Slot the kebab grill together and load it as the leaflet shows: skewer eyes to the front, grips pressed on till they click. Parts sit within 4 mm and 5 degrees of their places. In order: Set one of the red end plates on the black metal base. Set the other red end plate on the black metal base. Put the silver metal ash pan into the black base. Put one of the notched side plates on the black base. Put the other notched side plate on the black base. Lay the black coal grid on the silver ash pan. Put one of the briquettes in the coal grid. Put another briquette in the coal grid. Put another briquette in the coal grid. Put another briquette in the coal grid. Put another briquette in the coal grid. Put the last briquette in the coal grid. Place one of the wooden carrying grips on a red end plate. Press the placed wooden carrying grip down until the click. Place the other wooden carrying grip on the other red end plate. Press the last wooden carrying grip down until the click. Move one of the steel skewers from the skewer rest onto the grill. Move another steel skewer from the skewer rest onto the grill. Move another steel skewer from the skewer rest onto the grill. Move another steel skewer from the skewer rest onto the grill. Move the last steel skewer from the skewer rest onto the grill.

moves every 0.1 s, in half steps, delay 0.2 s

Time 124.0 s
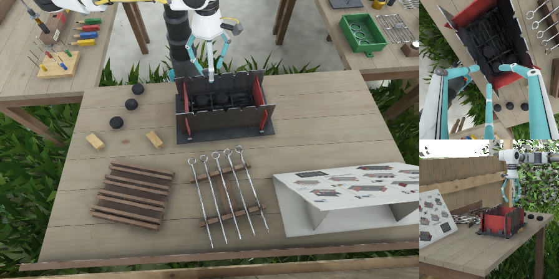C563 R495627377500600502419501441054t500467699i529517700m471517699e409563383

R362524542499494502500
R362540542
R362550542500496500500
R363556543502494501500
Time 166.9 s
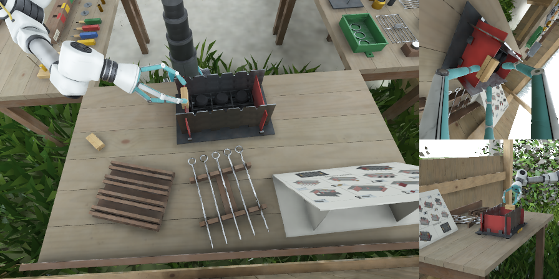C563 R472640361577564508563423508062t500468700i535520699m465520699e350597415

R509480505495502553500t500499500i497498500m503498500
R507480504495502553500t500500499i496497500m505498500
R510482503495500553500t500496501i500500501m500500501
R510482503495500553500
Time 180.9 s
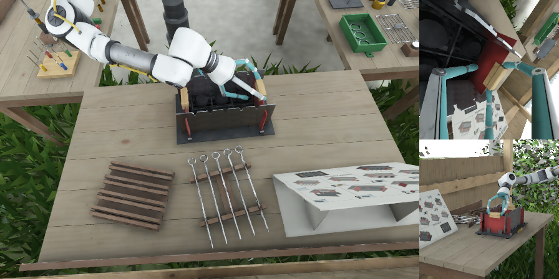C563 R535646368570571507570429507074t500462699i540523700m460523700e400596392

Ri508504500m492504500
hold
Ri508504500m492504500
Ri504503500m496503500
Ri501502500m499501500
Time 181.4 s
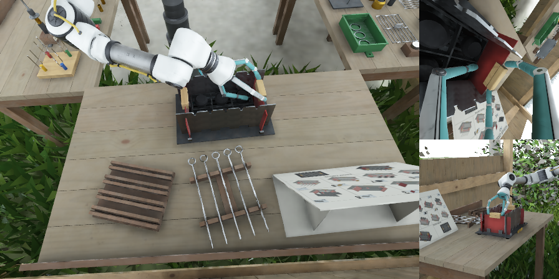C563 R535646368570571507570429507082t500462699i546526700m454526700e400596392

Ri500501500
Rm501500499
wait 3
R501484503
R501472503
R501460503
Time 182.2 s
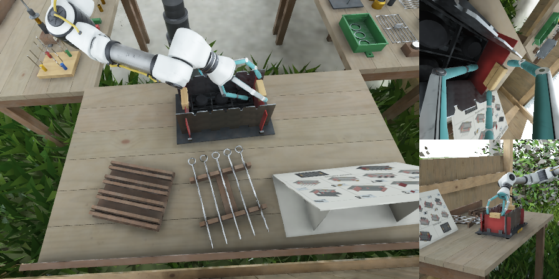C563 R535646368570571507570429507087t500462699i549528700m452528699e400596392

R501460503
R501470503
hold
hold
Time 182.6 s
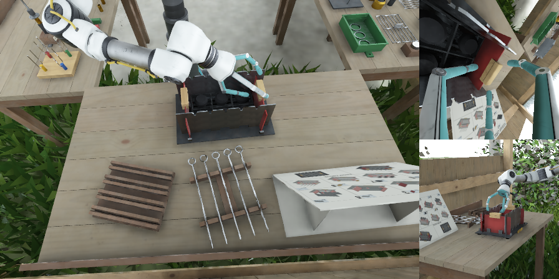C563 R535641368570571507570429507087t500462699i549528700m452528699e399594391

hold
R502496504
hold
R502496504499500502500t500502500i498499499m503498500
R502496504499500509500t500504500i493496499m508496500
R505492503498500515500t500504500i490494500m511494500
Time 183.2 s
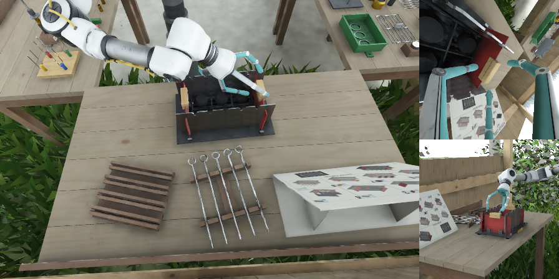C563 R535640368570571507570429507087t500462699i549528700m452528699e399593391

R508488502498500527500t500504500i489494500m510494500
R510486503497500537500i490494500m510494500
R511482504495500544500i490494500m510494500
R512482503494500550500t500502500i498499500m502499500
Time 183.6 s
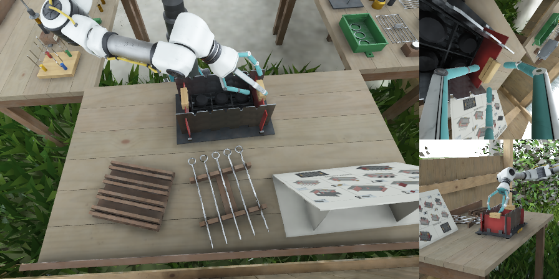C563 R535639368566575507575434507068t500467699i539522699m462522699e402590389

R511480504495500553500t500507499i494496499m506497499
R512480503495500553500t500500501i497498500m503498500
R512480503495500553500t500501500i496498500m504497500
R512482503493500552500t500496501i499500501m500500501
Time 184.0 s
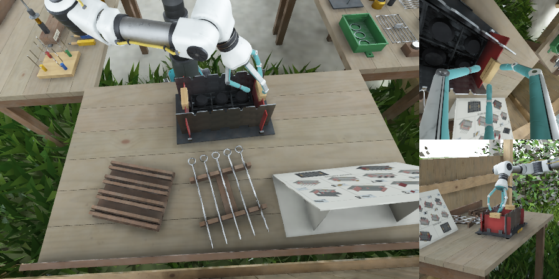C563 R535638368546589505588454509053t500471699i531518699m470518699e416578386

R511484504494500550500t500498500
R511486504494500545500
R509488505497500537500
R507490504497500528500
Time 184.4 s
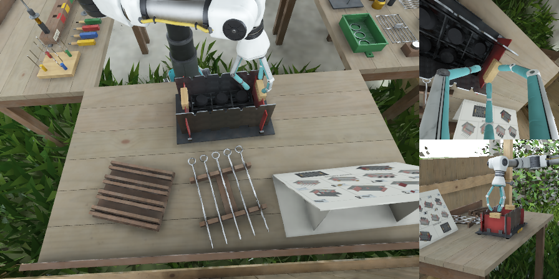C563 R535636368520598502598480510050t500469700i527516700m473516700e434568387

R502492504496500519500
hold
R501496503498500503500
hold
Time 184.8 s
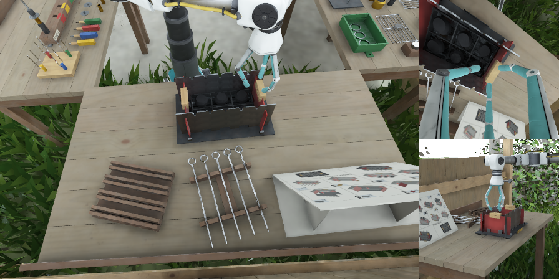C563 R535635368502600501599498510050t500469700i527516700m473516700e447562391

hold
hold
R502504504
R504512505
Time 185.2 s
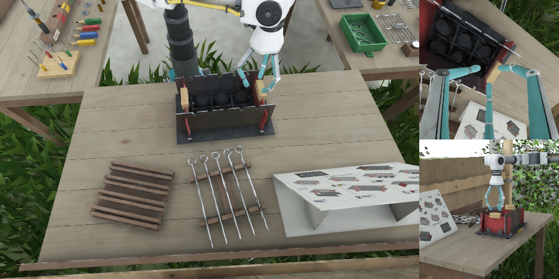C563 R535635368500600500600500510050t500469700i527516700m473516700e448562391

R504520505
R502524504
R502526504
R501528503
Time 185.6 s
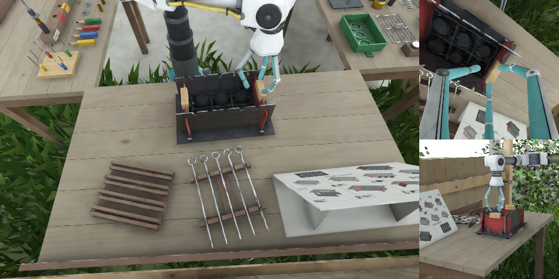C563 R536637368501600500600499510050t500469700i527516700m473516700e449563392

R500534504
R499542502
R499548502m501501501
R497554501
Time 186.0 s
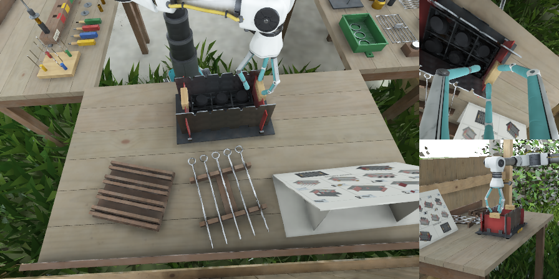C563 R536639368502600500599498510050t500469700i527515698m472515698e449564392

R497554501
Ri501503504m503503503
Ri501504505m503504504
Ri502505505m504505504
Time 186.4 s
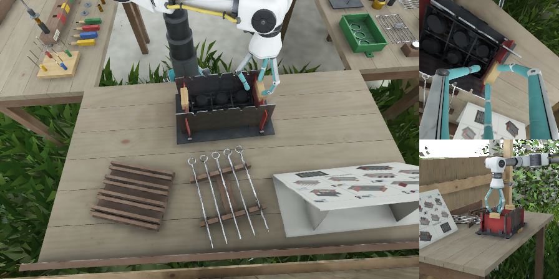C563 R536639369504600499599496510049t500469700i526513696m471513697e449565392

Ri502505506m504505505
Ri502506506m505506505
R496552500i503506506
R496540500i503507506
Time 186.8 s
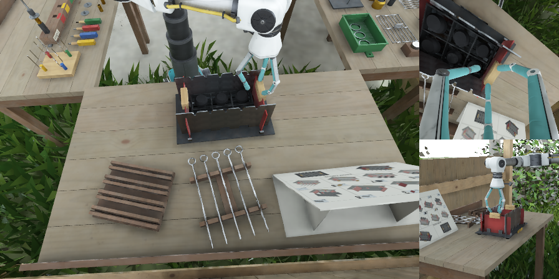C563 R536639369504600499599496510049t500469700i526513697m471514698e449565392

R497526501m505506504
R497504501m506506504
R499484502i504506504
R501470503m505504501
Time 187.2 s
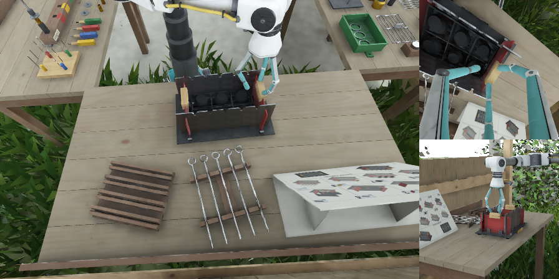C563 R536638368503600500599497510050t500469700i527516700m472516701e449565392

R501460505i502503501
R500460507i500498498m499498498
Ri498496497m496496498
Ri498496497m496496498
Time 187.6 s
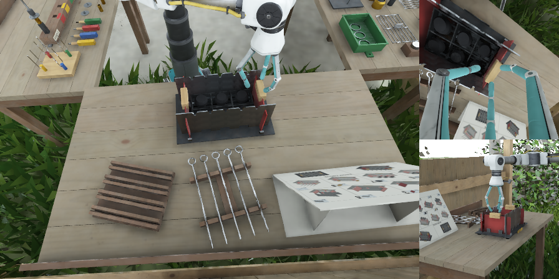C563 R536635368501600500600499510052t500469700i530521703m477520702e449562392

hold
hold
hold
Rt500497501i503501501m497502501
Rt500481504i516509504m483509504
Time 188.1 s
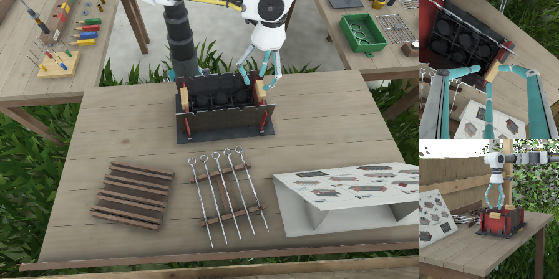C563 R536632368501600500600499510050t500469700i527516700m473516700e449561391

Rt500464504i536521504m464521504
Rt500450500i540523500m460523500
Rt500463497i536521495m464521495
Rt500478496i521512495m479512495
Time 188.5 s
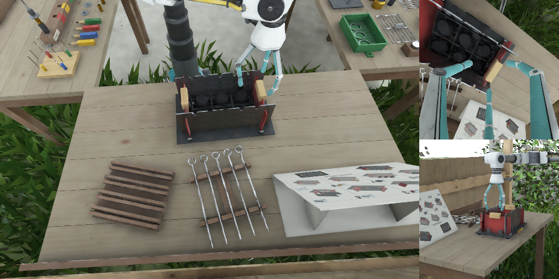C563 R535632368501600500600499510113t500438704i555532705m445532705e449561391

Rt500489497
Ri503502499
hold
R501494503t500506500i495497500m505497500
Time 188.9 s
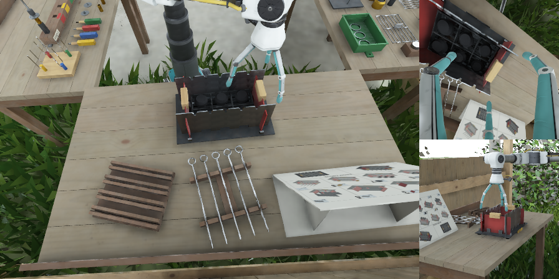C563 R535632368501600500600499510175t500405700i583548699m417548699e449561391

R501484503t500512500i490494500m510494500
R501478503t500512500i490494500m510494500
Rt500512500i490494500m510494500
Rt500512500i490494500m510494500
Rt500512500i490494500m510494500
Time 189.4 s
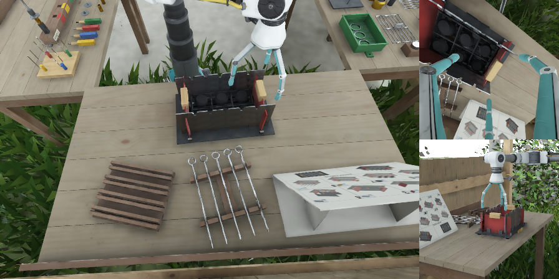C563 R536631368501600500600499510156t500415699i573542700m427542700e449560391

Rt500512500i490494500m510494500
Rt500512500i490494500m510494500
Rt500512500i490494500m510494500
Rt500512500i490494500m510494500
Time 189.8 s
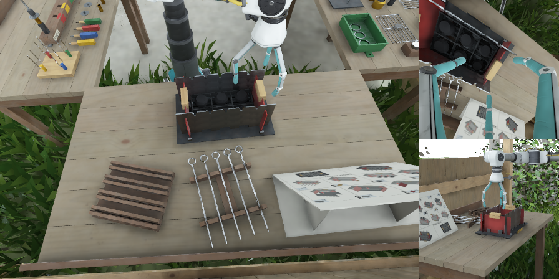C563 R535630368501600500600499510125t500432700i560535700m440534700e449559391

Rt500512500i490494500m510494500
Rt500512500i490494500m511494500 B501501500
Rt500512493i490494499m511494498 B504506500
Rt500512482i489494488m511494487 B509514501
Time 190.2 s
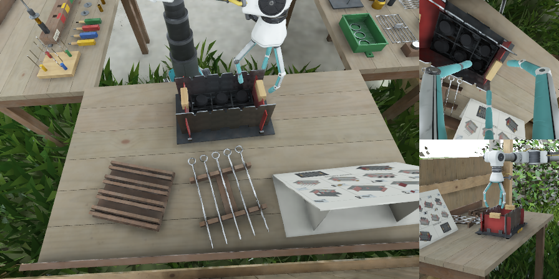C563 R535630368501600500600499510093t500448700i547527700m454526700e449559391

Rt500512471i490494478m510494476 B516523501
Rt500511477i490494472m509495473 B523532502
Rt500511488i491495481m508495482 B528540502
Rt500510497i491495491m508495492 B532546502
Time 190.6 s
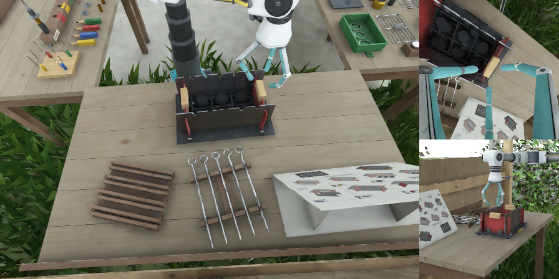C563 R540630367501600500599499510056t500466679i531517686m470517685e455559390

Rt500505500i492496498m506497499 B536551502
Rt500505500i495498500m504498500 B540555503
Ri496498500m504498500 B541557503
Rt500503499i498498499m503498499 B542558503
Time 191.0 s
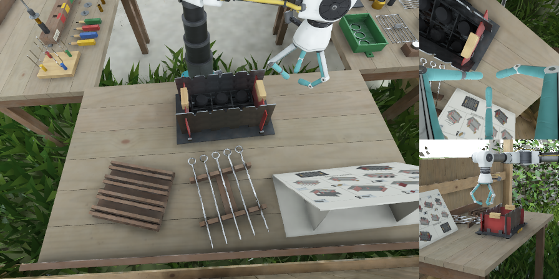C563 R564630363501600500599500511031t500479667i519511667m480511667e478559386

Rt500501500i500499500m501500500 B541557503
Rt500502499i498499499m502499499 B540556503
Rt500506497i493496497m507496497 B537553503
Rt500500501i500500501m501499501 B534548503
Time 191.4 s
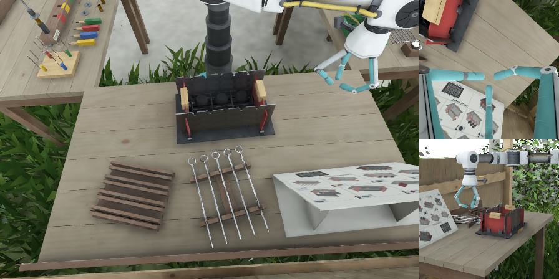C563 R594630356500600500599500511023t500482667i516509667m484509667e507559378

B530542503
Rm497502502 B525535502
Rt500499500i501501500 B519527501
R495496501500500500500 B513518501
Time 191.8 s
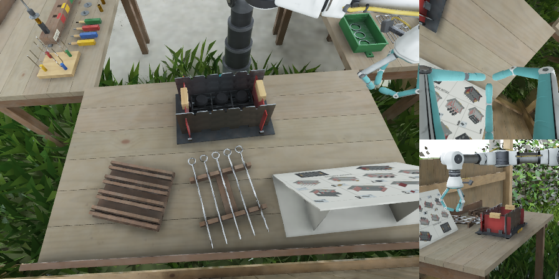C563 R619630352500600500599500512019t500484667i514508667m486508667e531559372

B506509501
hold
hold
hold
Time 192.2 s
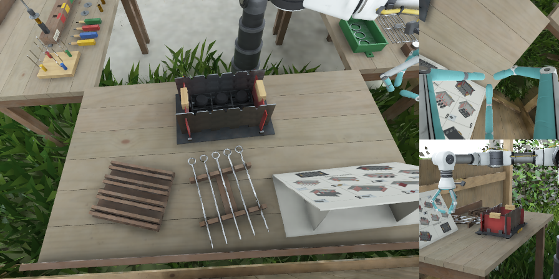C563 R630630350500600500599500513022t500483667i515509667m485509668e541559370

hold
hold
hold
hold
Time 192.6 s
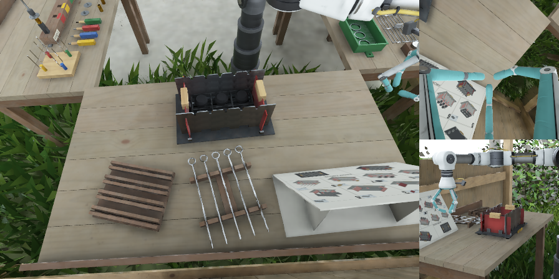C563 R628630349500600500599500513022t500483667i515509667m485509668e541559370

hold
hold
hold
R482498494
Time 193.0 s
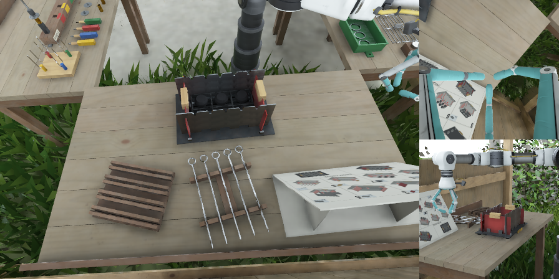C563 R629630350500600500599500513022t500483667i515509667m485509668e542559370

R460498486
R427500471500498500500
R403500459
R385500451500496500500
R374500447
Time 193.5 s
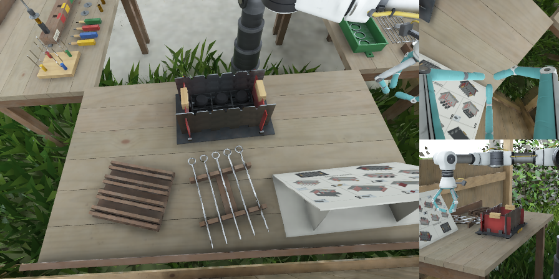C563 R624630347500600500599500513022t500483667i515509667m485509668e537559368

R367500445500496500500
R366500444
R366500444502496501500
R366500444501496503500
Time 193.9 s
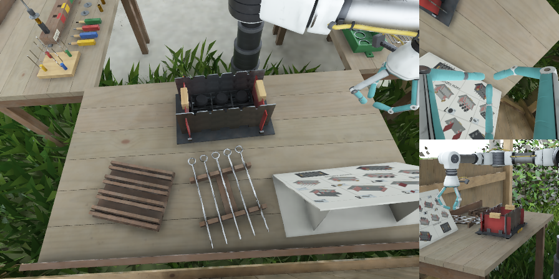C563 R605630339501600500599499515022t500483667i515509667m485509668e519560363

R366500444501496503500
R367498442499496502500
R367498442500496500500
R367498442500496500500
